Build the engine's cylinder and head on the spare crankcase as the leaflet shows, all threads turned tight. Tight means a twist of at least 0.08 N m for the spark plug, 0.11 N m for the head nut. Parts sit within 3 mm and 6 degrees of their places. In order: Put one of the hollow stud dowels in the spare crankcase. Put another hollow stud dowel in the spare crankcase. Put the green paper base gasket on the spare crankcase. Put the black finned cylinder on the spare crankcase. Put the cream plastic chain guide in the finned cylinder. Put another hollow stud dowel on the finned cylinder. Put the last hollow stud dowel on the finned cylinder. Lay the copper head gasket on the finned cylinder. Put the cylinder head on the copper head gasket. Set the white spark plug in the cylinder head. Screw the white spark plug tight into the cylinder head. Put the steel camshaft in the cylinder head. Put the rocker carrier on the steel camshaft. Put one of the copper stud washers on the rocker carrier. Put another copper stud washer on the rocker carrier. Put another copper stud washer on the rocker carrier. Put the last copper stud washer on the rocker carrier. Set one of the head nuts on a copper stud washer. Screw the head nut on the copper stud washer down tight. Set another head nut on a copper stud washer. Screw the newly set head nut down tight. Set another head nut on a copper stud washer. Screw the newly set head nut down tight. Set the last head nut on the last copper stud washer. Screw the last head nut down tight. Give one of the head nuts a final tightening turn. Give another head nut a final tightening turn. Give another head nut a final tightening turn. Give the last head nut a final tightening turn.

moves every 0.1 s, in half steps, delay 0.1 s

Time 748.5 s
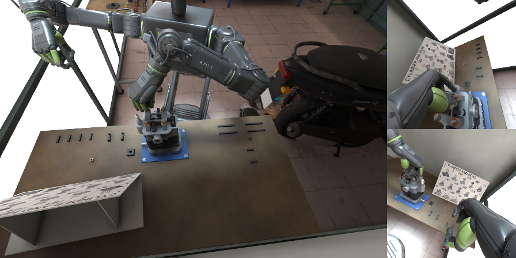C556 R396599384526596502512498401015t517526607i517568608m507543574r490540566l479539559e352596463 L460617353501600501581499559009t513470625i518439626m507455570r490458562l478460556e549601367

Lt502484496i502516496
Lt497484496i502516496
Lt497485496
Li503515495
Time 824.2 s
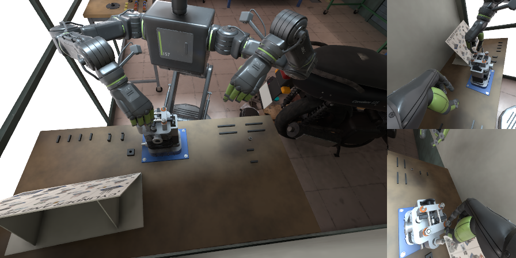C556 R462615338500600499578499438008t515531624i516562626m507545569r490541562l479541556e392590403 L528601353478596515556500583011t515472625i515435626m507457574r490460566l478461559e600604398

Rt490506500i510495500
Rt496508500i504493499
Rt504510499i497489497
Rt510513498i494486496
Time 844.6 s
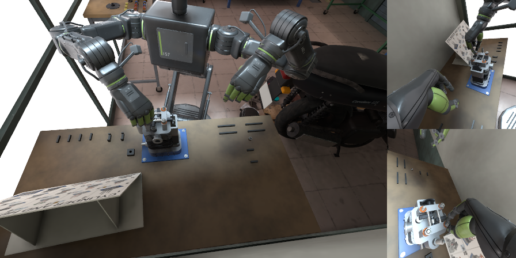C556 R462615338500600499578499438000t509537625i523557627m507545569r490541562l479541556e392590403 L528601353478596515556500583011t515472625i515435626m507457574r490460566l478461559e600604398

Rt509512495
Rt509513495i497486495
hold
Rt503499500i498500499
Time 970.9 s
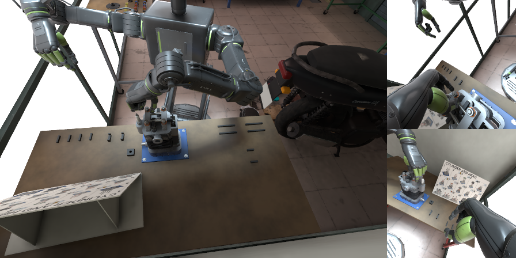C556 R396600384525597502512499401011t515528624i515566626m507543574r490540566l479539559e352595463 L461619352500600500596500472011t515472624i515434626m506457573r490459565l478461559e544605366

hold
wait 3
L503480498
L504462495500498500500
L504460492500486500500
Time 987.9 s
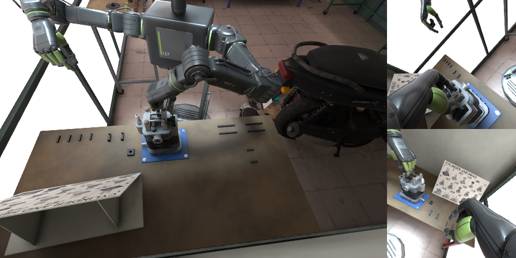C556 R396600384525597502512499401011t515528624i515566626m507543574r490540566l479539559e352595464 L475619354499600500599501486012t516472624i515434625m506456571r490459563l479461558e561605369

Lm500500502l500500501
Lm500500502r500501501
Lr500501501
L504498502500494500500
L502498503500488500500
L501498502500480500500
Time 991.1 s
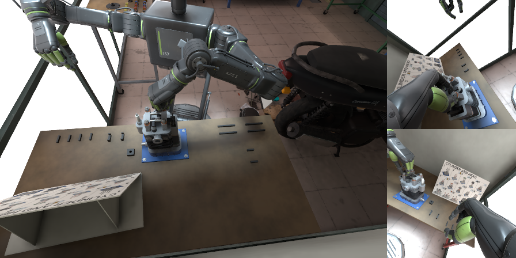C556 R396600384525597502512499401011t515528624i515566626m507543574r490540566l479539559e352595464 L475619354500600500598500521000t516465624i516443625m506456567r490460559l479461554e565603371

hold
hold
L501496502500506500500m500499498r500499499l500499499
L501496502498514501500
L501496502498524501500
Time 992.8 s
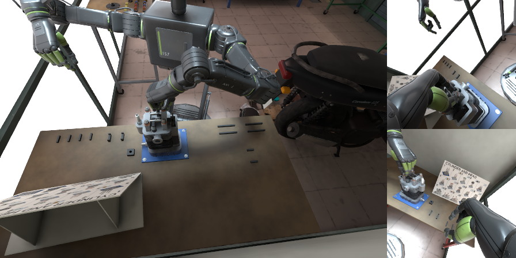C556 R396600384525597502512499401011t515528624i515566626m507543574r490540566l479539559e352595464 L475619354499600500598501481001t520464624i516443625m507455563r490457556l478458551e560606369

L502498503500514500500
L504498505499512498500t496463480i508537477
hold
L504496505500502500500
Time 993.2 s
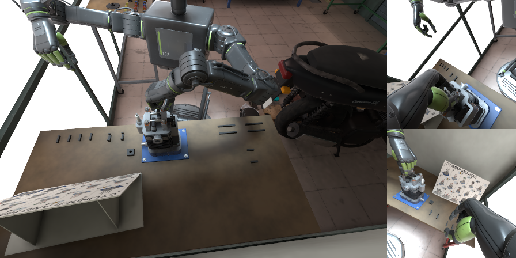C556 R396600384525597502512499401011t515528624i515566626m507543574r490540566l479539559e352595464 L475619354500600500596500472001t520464624i516442625m507455563r490457556l478458551e558606368

hold
hold
L502498503500504500500
L504498502500510500500t495463480e497492500
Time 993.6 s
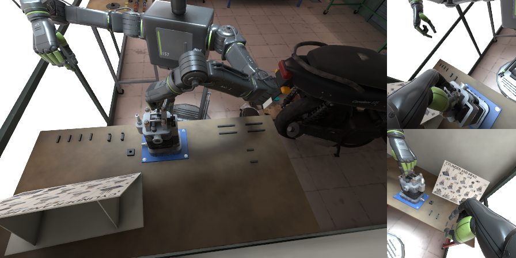C556 R396600384525597502512499401011t515528624i515566626m507543574r490540566l479539559e352595464 L475619354499600500596501472001t520464624i516442625m507455563r490457556l478458551e558607368

L503496500500514500500e490494497
L503496500500516500500
L504498502500516500500
L502498503499512498500t494464480i508538476
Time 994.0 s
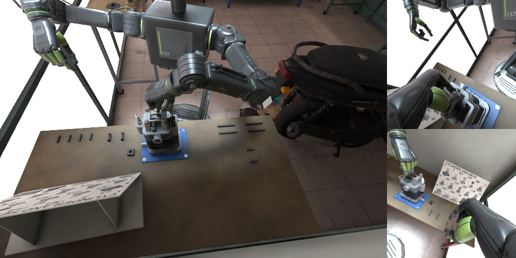C556 R396599384525597502512499401011t515528624i515566626m507543574r490540566l479539559e352594464 L475619354499600500593501462001t520464624i516442625m507455563r490457556l478458551e556606368

hold
hold
Lt493464480
hold
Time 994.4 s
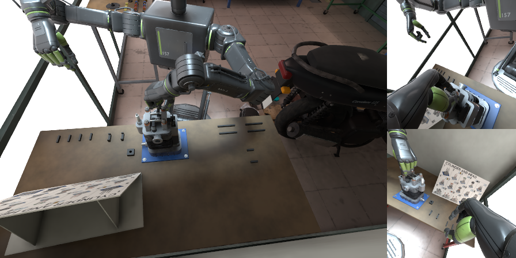C556 R396600384525597502512499401011t515528624i515566626m507543574r490540566l479539559e352595464 L475619354500600499591500459001t520464624i516442625m507455563r490457556l478458551e555606367

hold
L503496500500506500500
L503496500500510500500t492464480
L503498500500514500500
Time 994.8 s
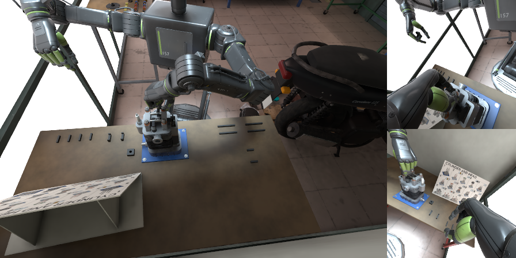C556 R396600384525597502512499401011t515528624i515566626m507543574r490540566l479539559e352595464 L475619354500600500590500457001t520464624i516442625m507455563r490457556l478458551e555606367

L503498500500518500500
L503496500500516500500
L503496500500512500500t492464480i508539475
hold
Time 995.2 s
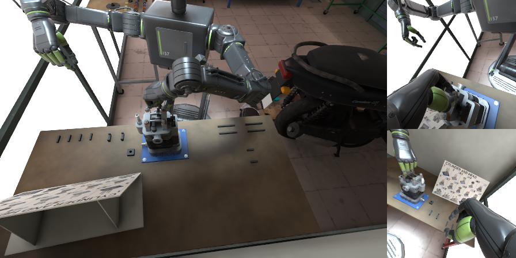C556 R396600384525597502512499401011t515528624i515566626m507543574r490540566l479539559e352595464 L475619354499600500585500448001t519464624i516442625m507455563r490457556l478458551e552606367

hold
hold
hold
L503498500500502500500t491464480
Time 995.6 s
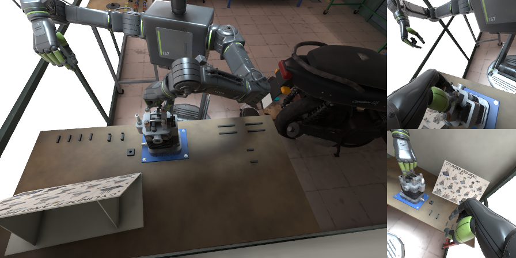C556 R396600384525597502512499401011t515528624i515566626m507543574r490540566l479539559e352595464 L475619354499600500585500447001t519464624i516442625m507455563r490457556l478458551e551606367

hold
hold
Lt495481492i504522490
Lt501500500i500501500
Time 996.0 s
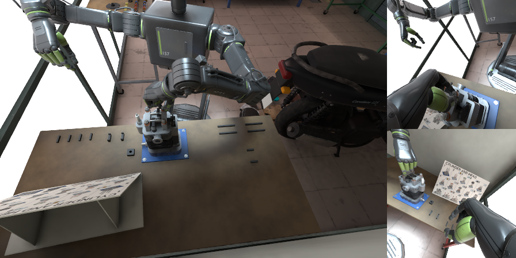C556 R396599384525597502512499401011t515528624i515566626m507543574r490540566l479539559e352594464 L475619354499600500585501447001t518464624i516441625m507455563r490457556l478458551e551606367

Lt501502500i499498500
Lt501504500i499496500
Lt499506500i499495500m500500502r500501502l500501501
Lt497506500i499494499m500503504r500503503l500500503
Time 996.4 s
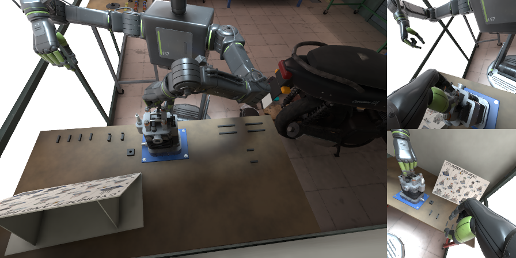C556 R396600384525597502512499401011t515528624i515566626m507543574r490540566l479539559e352595464 L475619353499600500584500446007t519468624i516438625m507455563r490457556l478458551e551606366

Lt497503500i499498500m500501505r500501505l500501504
Lm500501508r500501503
Lr500499505l501502505
Lr500501505l501502503
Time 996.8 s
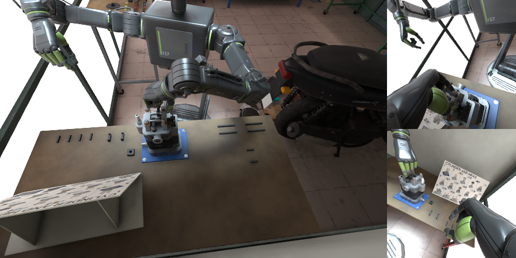C556 R396600384525597502512499401011t515528624i515566626m507543574r490540566l479539559e352595464 L475619354499600500584500446012t516472624i515434626m507457570r490459561l478459555e551606366

Lm500500502r500501505l501501503
Lm499500502r500500502
Lr500500501l500500501
hold
hold
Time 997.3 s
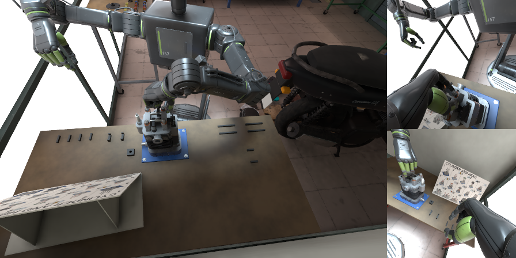C556 R396600384525597502512499401011t515528624i515566626m507543574r490540566l479539559e352595464 L475619354499600500584500446011t516472624i515434626m506457574r490460566l478461559e551606366

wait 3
L507478502
L511462502500498500500
L521464502503486500500
L531474502504474502500
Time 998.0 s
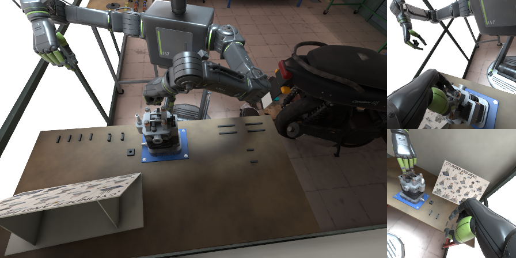C556 R396600384525597502512499401011t515528624i515566626m507543574r490540566l479539559e352595464 L476614354500600500585500448011t516472624i515434626m506457574r490460566l478461559e551604367

L541480502507468502500
L544482502507466502500e556496518
L543486500507464502500
L543486500507464502500
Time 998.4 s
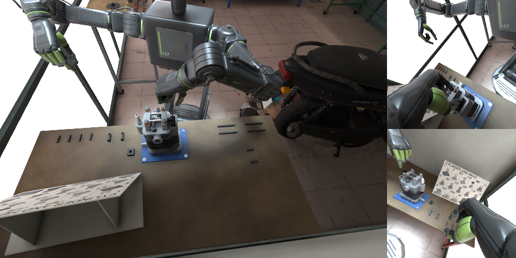C556 R396600384525597502512499401011t515528624i515566626m507543574r490540566l479539559e352595464 L484610354498600504595503470011t516472624i515434626m506457574r490460566l478461559e561603369

L544488502507464502500
L544490502507466502500
L546490501507466502500
L546490501507464502500
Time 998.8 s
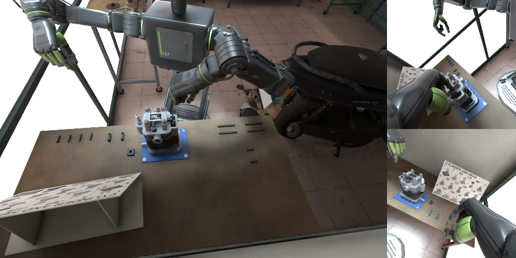C556 R396599384525597502512499401011t515528624i515566626m507543574r490540566l479539559e352595464 L493608354495600508600506496011t516472624i515434626m506457574r490460566l478461559e572603374

L544490502507464502500
L544490502507466502500
L544490502507466502500
L544490502507466502500
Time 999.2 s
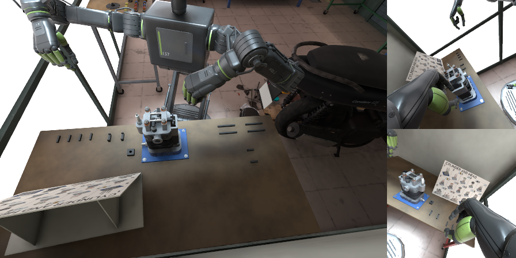C556 R396599384525597502512499401011t515528624i515566626m507543574r490540566l479539559e352595464 L502606353490599512597507523011t516472624i515434626m506457574r490460566l478461559e582604380

L544490502507466502500
L544490502506466501500e535492534
L544490502507464500500e534488535
L544490502508466501500
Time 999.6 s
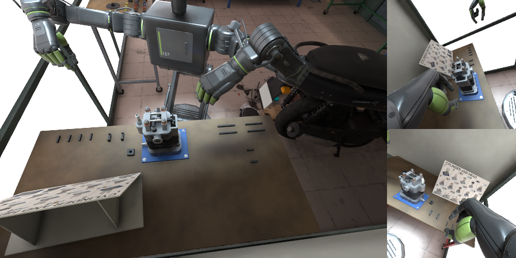C556 R396600384525597502512499401011t515528624i515566626m507543574r490540566l479539559e352595463 L511605353486598513588506548011t516472624i515434626m506457574r490460566l478461559e591603387

L544490502507466502500
L544492502507466502500
L541492502507466502500
L540492503506468501500
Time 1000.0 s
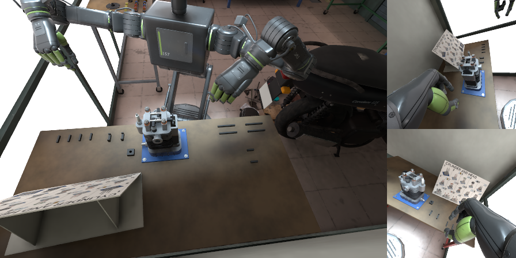C556 R396599384525597502512499401011t515528624i515566626m507543574r490540566l479539559e352595463 L521603353481597515572503569011t516472624i515434626m506457574r490460566l478461559e597602394

L532492503504474499500
L524494502503480500500
L518496501503486500500
L511496502503492500500
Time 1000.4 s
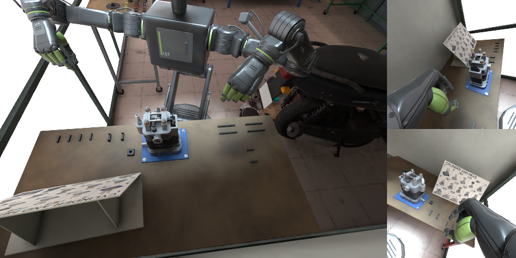C556 R397599384525597502512499401011t515528624i515566626m507543574r490540566l479539559e352595463 L527602353478597514558502582011t516472624i515434626m506457574r490460566l478461559e601602399

L506496501
L501498502500498500500
hold
hold
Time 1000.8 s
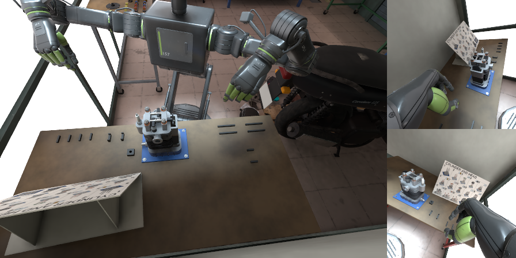C556 R397599384525597502512499401011t515528624i515566626m507543574r490540566l479539559e352595463 L528602354477596514555501583011t516472624i515434626m506457574r490460566l478461559e602602400

hold
L500498500
hold
Li501500500
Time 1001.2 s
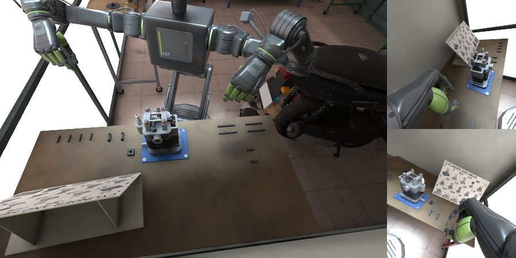C556 R397599384525597502512499401011t515528624i515566626m507543574r490540566l479539559e352595463 L528602353477596514555501583011t516472624i515434626m506457574r490460566l478461559e602602400

hold
Li500501500
Li499500500
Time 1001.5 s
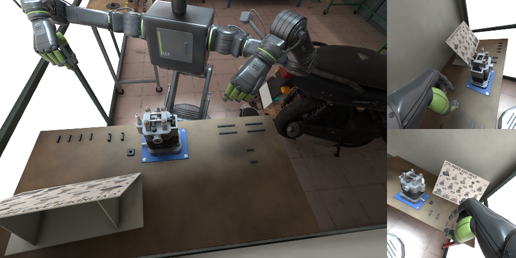C556 R397599384525597502512499401011t515528624i515566626m507543574r490540566l479539559e352595463 L528602353477596514555501583011t516472624i516434626m506457574r490460566l478461559e602602400

done
